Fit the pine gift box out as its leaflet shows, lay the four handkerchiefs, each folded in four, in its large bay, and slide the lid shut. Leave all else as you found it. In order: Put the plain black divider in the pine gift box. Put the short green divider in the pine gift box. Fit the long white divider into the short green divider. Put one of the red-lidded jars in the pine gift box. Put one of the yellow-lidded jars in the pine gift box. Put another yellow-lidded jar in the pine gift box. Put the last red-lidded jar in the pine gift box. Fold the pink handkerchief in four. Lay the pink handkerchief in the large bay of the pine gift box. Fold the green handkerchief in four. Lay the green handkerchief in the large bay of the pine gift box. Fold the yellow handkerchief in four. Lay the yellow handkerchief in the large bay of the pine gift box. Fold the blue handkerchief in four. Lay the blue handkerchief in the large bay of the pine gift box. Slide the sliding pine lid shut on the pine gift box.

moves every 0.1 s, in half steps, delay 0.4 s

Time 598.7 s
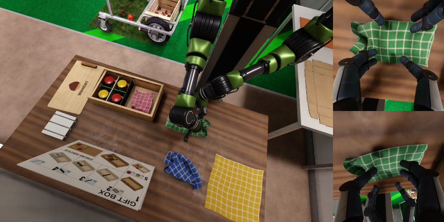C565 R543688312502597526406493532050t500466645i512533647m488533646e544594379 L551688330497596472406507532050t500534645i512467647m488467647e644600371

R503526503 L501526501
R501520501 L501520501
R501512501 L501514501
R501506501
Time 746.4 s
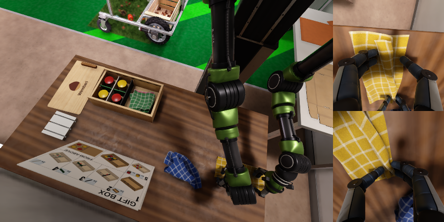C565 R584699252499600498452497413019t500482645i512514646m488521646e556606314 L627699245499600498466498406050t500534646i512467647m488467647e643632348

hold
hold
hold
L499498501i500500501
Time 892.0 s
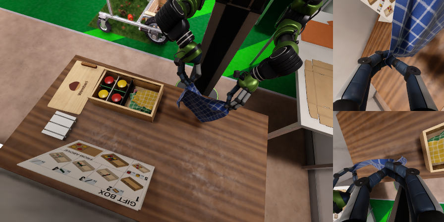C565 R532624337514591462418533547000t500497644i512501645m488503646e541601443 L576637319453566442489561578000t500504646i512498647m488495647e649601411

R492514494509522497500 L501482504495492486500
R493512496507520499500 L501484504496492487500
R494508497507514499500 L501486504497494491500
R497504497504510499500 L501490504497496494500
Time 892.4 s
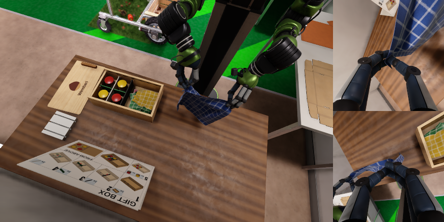C565 R530626335511594466426530560000t500497644i512501645m488503646e541601443 L577634319462569438490564576000t500504646i512497647m488495647e649601409

R499502499
hold
hold
hold
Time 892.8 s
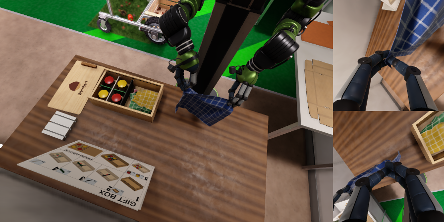C565 R529629334508595470433528569000t500497644i512501645m488503646e541601442 L577631319470569435491566574000t500504646i512497647m488495647e649601407

hold
hold
R501498504
hold
hold
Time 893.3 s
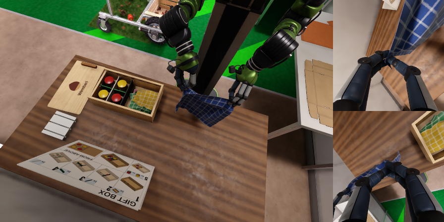C565 R528629334508595470434528570000t500497644i512501645m488503646e540601442 L577631319471569434492567574000t500504646i512497647m488495647e649601407

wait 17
R500500503 L500496503499502499500
R503502503497498500500 L500494500496504496500
R506504506493498501500 L497488497492510491500
R508508506490496501500 L495484491488514487500
R510510507487496501500 L493480490483518483500
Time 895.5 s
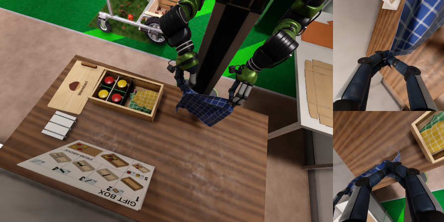C565 R529629334508595470434528570000t500497644i512501645m488503646e541601442 L577631319471569434492567574000t500504646i512497647m488495647e649601407

R513512507483494500500 L492476488481522483500
R513514507482494501500 L492474486479524481500
R514512509482494501500 L492472486478526480500
R515512507482494501500 L490474484478526480500
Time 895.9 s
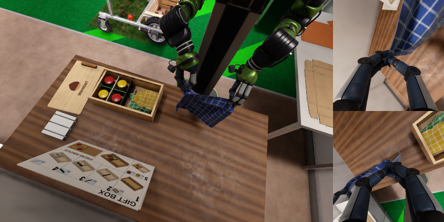C565 R529630335508594467433529568000t500497644i512501645m488503646e541601444 L577629319470568433498570572000t500504646i512498647m488495647e648601406

R515512507482492501500 L490474484478524480500
R518512505482492501500 L490474484479524478500
R518512505480492502500 L492476486479524475500
R520512503479492504500 L490476487481522474500
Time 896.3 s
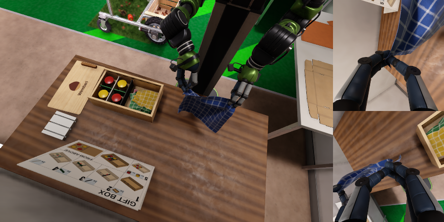C565 R531632335509591459431536563000t500497644i512501645m488503646e543601449 L575626316468563430514577563000t500504646i512498647m488495647e647601404

R520510503480492505500 L490478487481520474500
R520508500479490507500 L492480488482520473500
R520508500480490508500 L492482488482520470500
R521510499479490509500 L490482487482520470500
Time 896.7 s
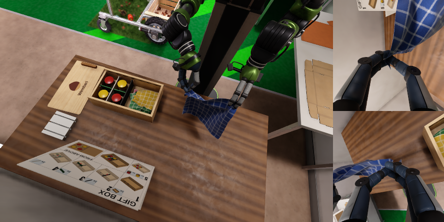C565 R534634336510586450428541556000t500497644i512501645m488503646e545600454 L573621313465559427532580550000t500504646i512498647m488495647e645602402

R523508498479490509500 L489480488482520470500
R524508499479490509500 L490482487484518471500
R524508499480490508500 L490482487484518471500
R524508496480490508500 L490482487484518471500
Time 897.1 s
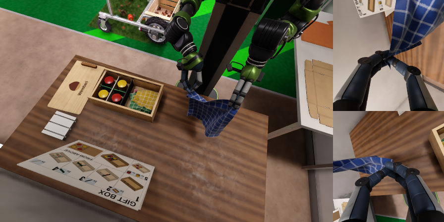C565 R537635335510580441424544547000t500497644i512501645m488503646e546599458 L572618311466557425550579537000t500504646i512498647m488495647e643602400

R523506495480490508500 L490484487484520468500
R523506492480490511500 L490484487484520468500
R523506492480490511500 L489486488487520469500
R521506491480490514500 L492486488489518469500
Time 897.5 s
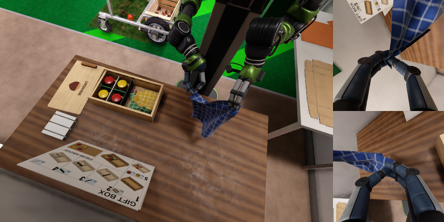C565 R540637335510573432419545537000t500497644i512501645m488503646e546598461 L570615308467555424566572523000t500504646i512498647m488494647e640601398

R521506491483490517500 L490486487492518469500
R522506488483492519500 L490486487494518467500
R520506486483492519500 L490488487495520466500
R522504485483492519500 L490488490495520466500
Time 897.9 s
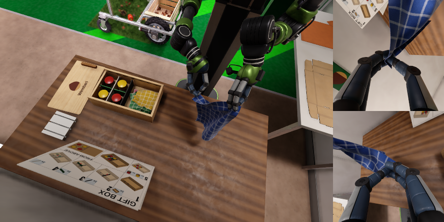C565 R544638333510566425414544527000t500497644i512501645m488503646e545598462 L568613306468554423580560508000t500504646i512498647m488494647e637601396

R520502484483492519500 L490488490495518466500
R520504484483492519500 L492488488495518466500
R520504484484492518500 L490490487495518466500
R520504484484492518500 L490490487495518466500
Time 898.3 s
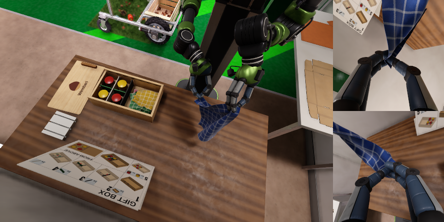C565 R547639330507559419409537519000t500497644i512501645m488503646e544598462 L566611303470557424590544497000t500503646i512497647m488494647e633601393

R520504484484492518500 L490490487495518466500
R519504485484494518500 L492488488495518469500
R516504488485494517500 L493490490496516473500
R513500490490496512500 L494492494498512480500
